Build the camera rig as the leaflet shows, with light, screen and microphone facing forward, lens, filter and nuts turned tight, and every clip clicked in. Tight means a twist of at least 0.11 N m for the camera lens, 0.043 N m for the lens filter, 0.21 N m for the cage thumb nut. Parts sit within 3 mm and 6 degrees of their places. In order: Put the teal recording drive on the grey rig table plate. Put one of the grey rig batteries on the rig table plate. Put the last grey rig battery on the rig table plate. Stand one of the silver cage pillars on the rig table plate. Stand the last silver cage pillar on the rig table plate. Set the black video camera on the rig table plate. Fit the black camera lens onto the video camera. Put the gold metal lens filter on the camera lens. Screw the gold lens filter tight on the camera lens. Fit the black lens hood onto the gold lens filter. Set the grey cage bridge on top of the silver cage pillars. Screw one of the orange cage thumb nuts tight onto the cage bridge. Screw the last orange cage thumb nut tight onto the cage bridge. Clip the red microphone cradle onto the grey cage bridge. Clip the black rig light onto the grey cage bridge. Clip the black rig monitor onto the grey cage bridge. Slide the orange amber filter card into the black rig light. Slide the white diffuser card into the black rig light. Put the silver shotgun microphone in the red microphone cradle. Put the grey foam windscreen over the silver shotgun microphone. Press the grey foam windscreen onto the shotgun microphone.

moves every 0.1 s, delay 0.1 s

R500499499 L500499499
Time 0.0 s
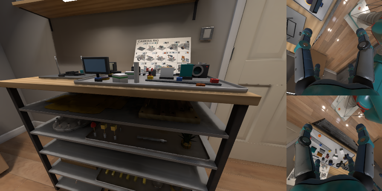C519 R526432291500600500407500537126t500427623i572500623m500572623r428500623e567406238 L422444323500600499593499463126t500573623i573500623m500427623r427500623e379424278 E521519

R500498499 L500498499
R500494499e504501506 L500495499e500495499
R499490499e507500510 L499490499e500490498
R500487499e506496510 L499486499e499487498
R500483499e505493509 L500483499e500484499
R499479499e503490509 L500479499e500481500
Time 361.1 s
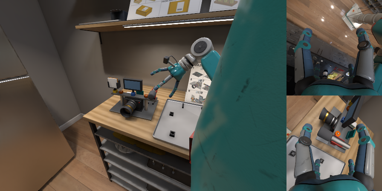C528 R525546365436573524541507591126t500427623i572500623m500573623r427500623e582546296 L387441176501600500558499581126t500573623i573500623m500427623r427500623e421422124 E445528

R497505503505493499500
hold
hold
hold
Rt500498499i502500499m500502499r498500499
Rt500489495i511500495m500511495r489500495
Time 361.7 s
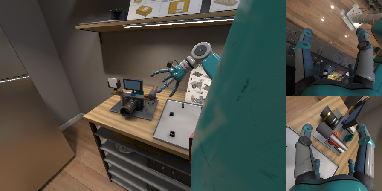C528 R524548367434572523533500594126t500427623i573500623m500573623r427500623e582546297 L387441176501600500558499581126t500573623i573500623m500427623r427500623e421422124 E445528

Rt500478486i523500486m500523486r477500486
Rt500473479i528500479m500528479r472500479
Rt500479480i523500480m500522480r478500480
Rt500488488
Rr494500493
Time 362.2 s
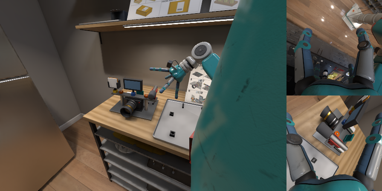C528 R524548367434572523533500594126t500399603i603500601m500602603r399500604e582546297 L387441176501600500558499581126t500573623i573500623m500427623r427500623e421422123 E445528

hold
hold
R495505502t500506505i492500508m500495504r506500505
R490511503t500512510i488500510m500491507r511500509
R488513504t500510508
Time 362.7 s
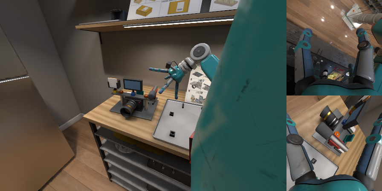C528 R522550367434572523533500594126t500405610i598500607m500598607r402500607e581546297 L387441176501600500558499581126t500573623i573500623m500427623r427500623e421422124 E445528

R488512504t500501499i492500505m500493504r508500505
R489511503i490500506m500490506r510500506
R489510503t500497495i489500507m500488508r511500507
R491509503t500505503i495500504m500495504r505500504
R494507502t500508506i496500503m500495503r505500503
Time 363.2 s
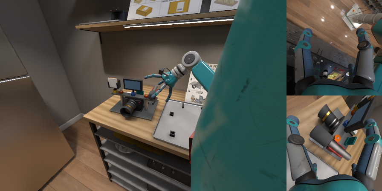C528 R516557369434572523533500594126t500409611i583500616m500584616r416500616e577548297 L387441176501600500558499581126t500573623i573500623m500427623r427500623e421422123 E445528

R497503501t500503502i496500502m500495502r504500502
Rt500514507i474500510m500474510r526500510
Rt500504503i498500501m500499501r501500501
Rt500515507i480500506m500483506r518500506
Rt500499500i496500500m500495500r504500500
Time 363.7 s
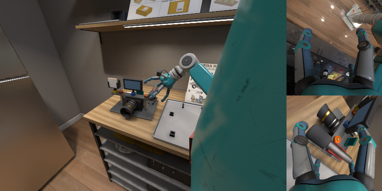C528 R515558370434572523533500594126t500421619i571500622m500572622r428500622e576548297 L387441176501600500558499581126t500573623i573500623m500427623r427500623e421422123 E445528

Rt500506504i493500501m500492501r507500501
Rt500506502i496500501m500495501r505500501
Rt500519506i471500502m500472503r529500503
Rt500534506i448500495m500447497r552500496
Rt500540504i442500486m500435489r558500487
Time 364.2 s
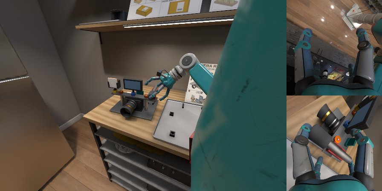C528 R515558370434572523533500594124t500428622i540500626m500565623r459500626e576548297 L387441176501600500558499581126t500573623i573500623m500427623r427500623e421422124 E445528

Rt500499500i524500498m500499500r477500497
Rt500509501i544500502r456500499
Rt500512501i550500499r452500496
Rt500514502i522500496m500497500r480500496
Rt500512501i507500497m500493501r496500498
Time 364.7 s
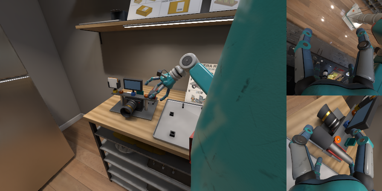C528 R515558370434572523533500594126t500432622i564500623m500573621r432500623e576548297 L387441176501600500558499581126t500573623i573500623m500427623r427500623e421422124 E445528

Rt500511502i501500500m500489503
Ri499500500m500487503
Rm500485504r501500501
Rm500484504
Rm500483504
Rt500510502m500481505r501500500
Rm500480505
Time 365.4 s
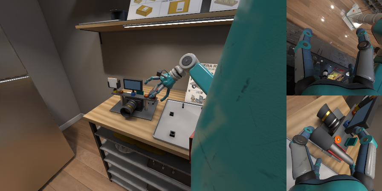C528 R515558370434572523533500594125t500434622i564500623m500572620r435500623e576548297 L387441176501600500558499581126t500573623i573500623m500427623r427500623e421422123 E445528

Rt500511503m500479505
Rt500507504i505500500m500483506r495500500
Rt500498502i513500497m500493505r487500497
Rt500496500i513500497m500496504r487500497
Rt500495498m500497502r491500497
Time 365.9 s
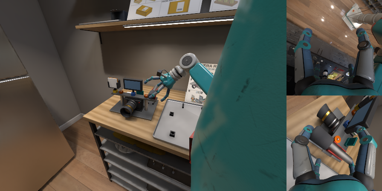C528 R515558370434572523533500594126t500429623i572500622m500571623r427500622e576548297 L387441176501600500558499581126t500573623i573500623m500427623r427500623e421422124 E445528

Rt500496498m500498502
Rm500500501
R500499499t500497499m500502499
Rt500497499m500503498
Rm500504497
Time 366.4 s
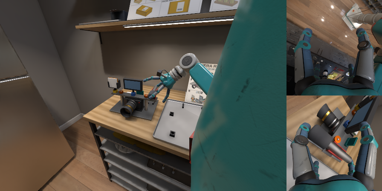C528 R515558369434572523533500594126t500423621i578500620m500571624r421500620e576548296 L387441176501600500558499581126t500573623i573500623m500427623r427500623e421422123 E445528

Rm500506497
Rt500499500m500505497
Rm500504498
hold
hold
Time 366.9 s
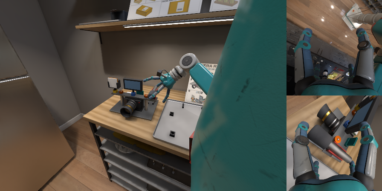C528 R515558369434572523533500594126t500421620i578500620m500578620r421500620e576548296 L387441176501600500558499581126t500573623i573500623m500427623r427500623e421422123 E445528

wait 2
R501499502
R502499504
R502498504
hold
R500499500
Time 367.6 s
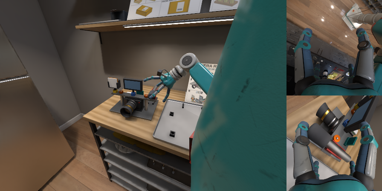C528 R516558371434572523533500594126t500421620i578500620m500578620r421500620e576548298 L387441176501600500558499581126t500573623i573500623m500427623r427500623e421422123 E445528

hold
Rt500497498i503500498m500503498r497500498
Rt500491494i509500494m500509494r491500494
Rt500492494i509500494m500509494
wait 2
Rr499500499
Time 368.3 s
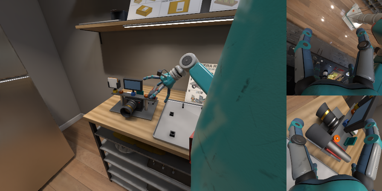C528 R516558371434572523533500594126t500413614i587500614m500587614r413500614e576548298 L387441176501600500558499581126t500573623i573500623m500427623r427500623e421422123 E445528

R501498499
R505494498
R510488497
R517481495
R521474494
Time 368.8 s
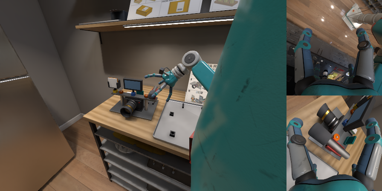C528 R520553369434572523533500594126t500412614i587500614m500587614r413500614e579547297 L387441176501600500558499581126t500573623i573500623m500427623r427500623e421422123 E445528

R519469495
R514465497
R510463500
R508460502
R507460502e515481524
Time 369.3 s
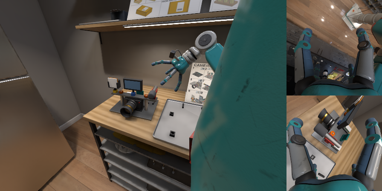C528 R527535369434572523533500594126t500412614i587500614m500587614r413500614e586541305 L387441176501600500558499581126t500573623i573500623m500427623r427500623e421422123 E445528

R506462502e523475522
R505476501e517481513
Re506494504
hold
R499499500
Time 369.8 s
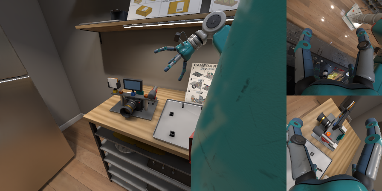C528 R529524369434572523533500594126t500412614i587500614m500587614r413500614e592534311 L387441176501600500558499581126t500573623i573500623m500427623r427500623e421422124 E445528

hold
hold
hold
hold
hold
